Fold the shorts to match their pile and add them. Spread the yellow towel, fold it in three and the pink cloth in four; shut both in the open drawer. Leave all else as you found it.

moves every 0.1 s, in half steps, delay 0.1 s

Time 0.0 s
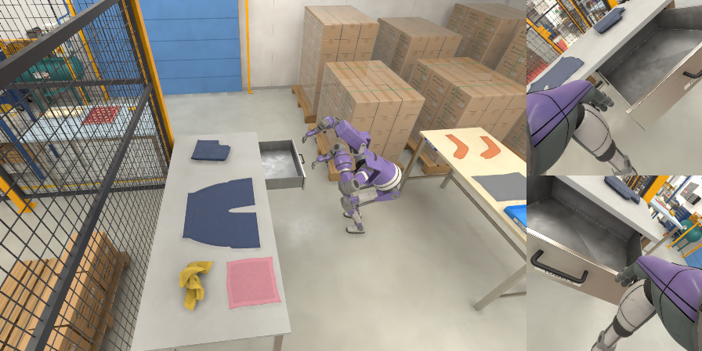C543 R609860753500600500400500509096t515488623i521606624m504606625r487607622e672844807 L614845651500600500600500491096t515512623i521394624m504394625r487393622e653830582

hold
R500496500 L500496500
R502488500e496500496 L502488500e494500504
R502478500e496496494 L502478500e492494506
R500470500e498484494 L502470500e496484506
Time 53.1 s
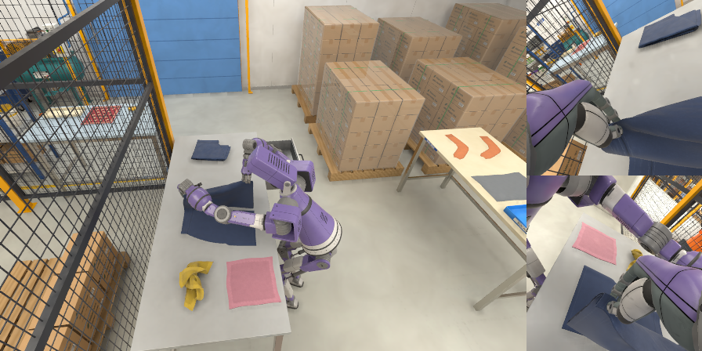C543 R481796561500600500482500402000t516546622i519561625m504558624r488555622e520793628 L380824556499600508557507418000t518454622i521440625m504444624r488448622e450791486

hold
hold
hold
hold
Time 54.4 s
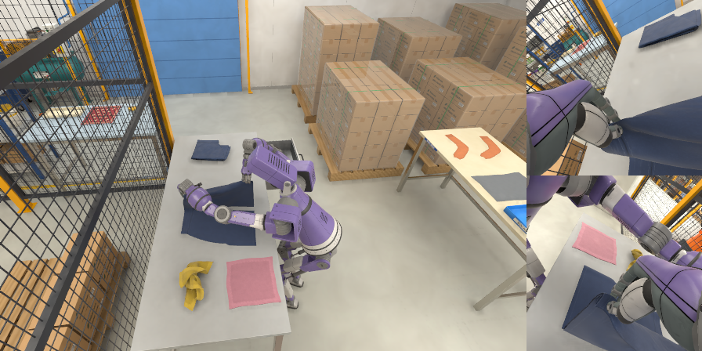C543 R481796561500600500482500402000t516546622i519561625m504558624r488555622e520793628 L380824556499600508557507418000t518454622i521440625m504444624r488448622e450791486

R502516480506500501500 L502514482508500499500
R503522475508500499500 L501518478510500501500
R502526469510500501500 L503522471512500501500
R504530465510500501500e480498488 L504526467514500500500
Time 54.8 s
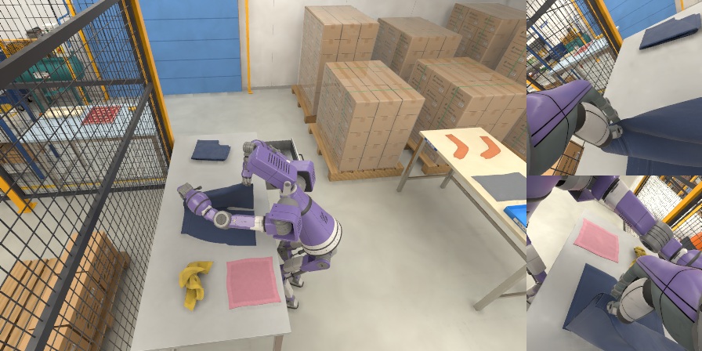C543 R481799557500600504482504402000t516546622i519561625m504558624r488555622e518794626 L380827552499599513557512419000t518454622i521440625m504444624r488448622e450796480

R504532465510500501500 L502528466516500502500
R504532467510500501500 L502532466516500502500e507538445
R502532468510500501500 L504534465516500500500
R502530466510500501500 L504534463516500500500
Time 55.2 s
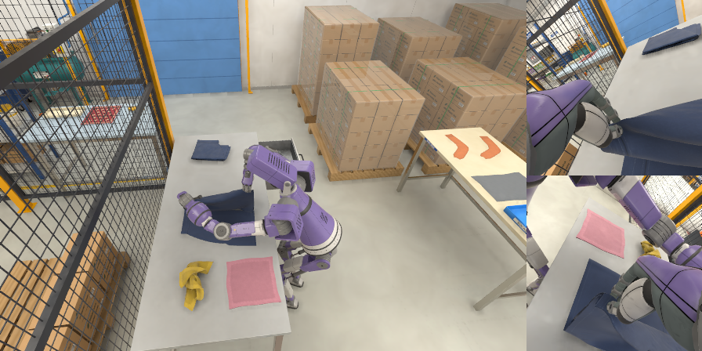C543 R482806550499599512482512402000t516546622i519561625m504558624r488555622e513794623 L381833546498597525557522421000t518454622i521440625m504444624r488448622e451805468

R504530465510500501500 L504532465516500500500
R504532467510500503500 L504534465514500502500
R502532468510500503500 L502534468514500502500
R502532466510500501500 L502532468514500500500
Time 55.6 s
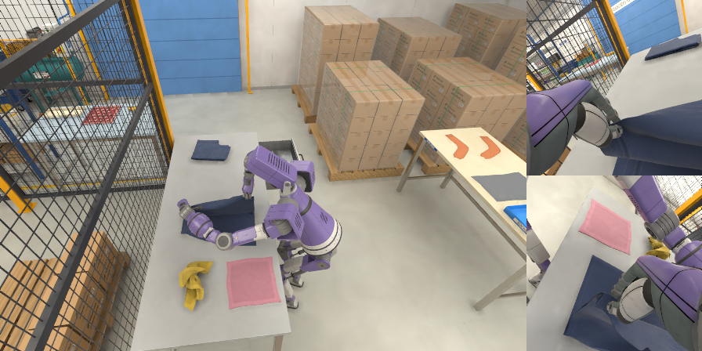C543 R482813543498598521482520404000t516546622i519561625m504558624r488555622e507795618 L382840538497593536557531424000t518454622i521440625m504444624r488448622e454813458

R502532466510500501500 L503528471514500500500
R504532465510500501500 L503528473512500501500
R504532465510500501500 L503524477510500501500
R504534467510500501500 L502520480510500501500
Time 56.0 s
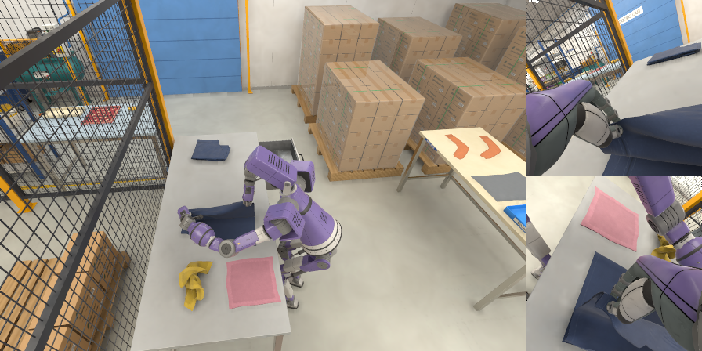C543 R483820536498596528482528406000t516546622i519561625m504558624r488555622e500796611 L382847532497589545556539427000t518454622i521440625m504444624r488448622e458820453

R502534468510500501500 L502518484508500501500
R502532466510500501500 L501514488506500501500
R504532465510500503500 L501512492504500500500
R504534467508500503500 L501510492504500500500
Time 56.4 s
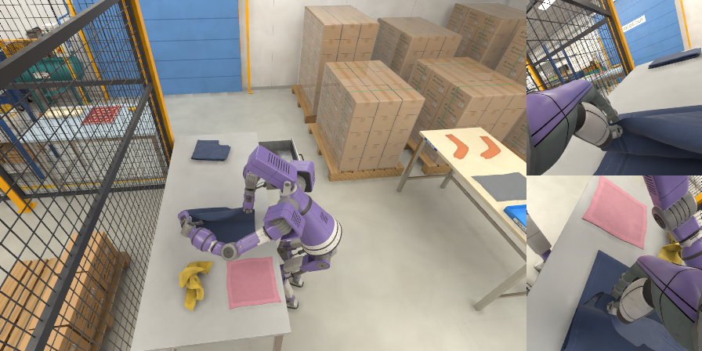C543 R483828529498593536481535408000t516546622i519561625m504558624r488555622e494797603 L383850529496586551556544430000t518454622i521440625m504444624r488448622e461824451

R504534467508498501500 L501510492504500500500
R502534468508498501500 L501508492504500501500
R502534466508500501500 L501508494504500501500
R502534466508500501500 L501508492504500500500
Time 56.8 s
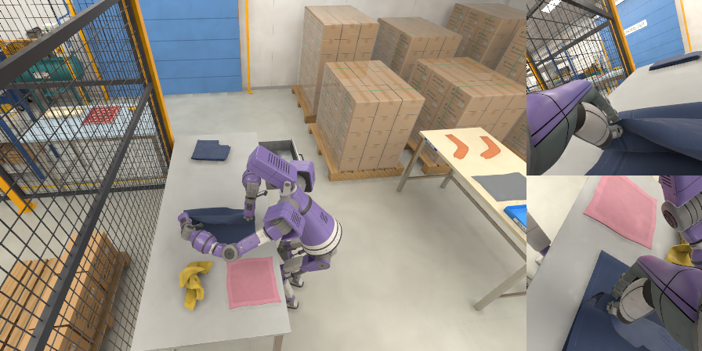C543 R484835522496590542482541411000t516546622i519561625m504558624r488555622e489799594 L383852527496584553556546431000t518454622i521440625m504444624r488448622e462825450

R504534465508500501500 L501506494504500500500
R504534467508500501500 L501506494
R502534468508500501500 L501506496502500500500
R502534468508500501500 L500506496504500500500
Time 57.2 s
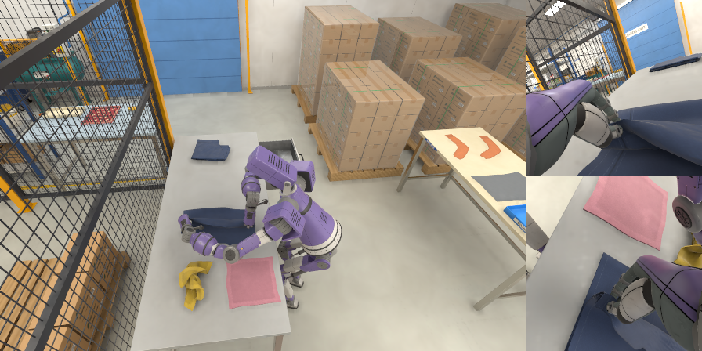C543 R485843514496587548481547414000t516545622i519561625m504558624r488555622e485802585 L383854526496583556556548433000t518454622i521440625m504444624r488448622e463827450

R504534467508500501500 L500506496
R502534468508500501500 L500504496
R503530471506500501500 L502502498
R503526475506500501500
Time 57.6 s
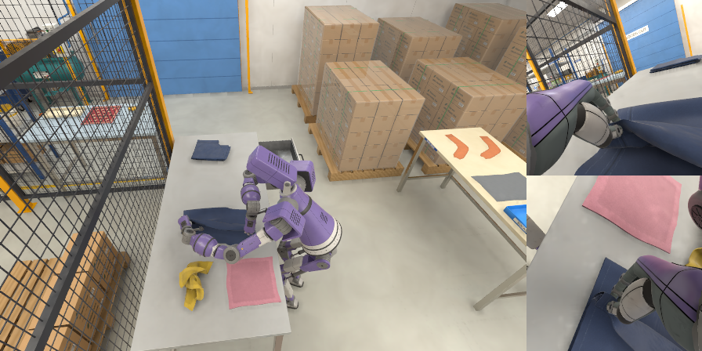C543 R485850507495584554481553417000t516545622i519561625m504558624r488555622e483804575 L383855525496582557556549433000t518454622i521440625m504444624r488448622e464828450

R502520482 L500500500
R501512488502500500500
R501506494
hold
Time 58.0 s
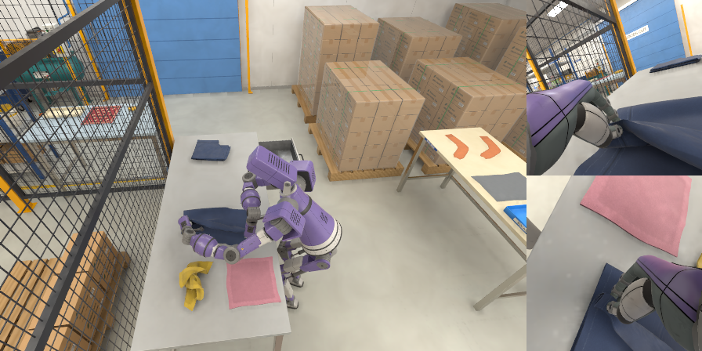C543 R485854503495582557481555419000t516545622i519561625m504558624r488555622e483806569 L383855525496582557556549433000t518454622i521440625m504444624r488448622e464828450

hold
hold
R501502490e497494488 L501500492
R501506478t502521489i501481493 L502500484t501480490i499518493m501507497
R503506471t502518491i501483494m500494498 L503500477t500486494i499515495m501505498
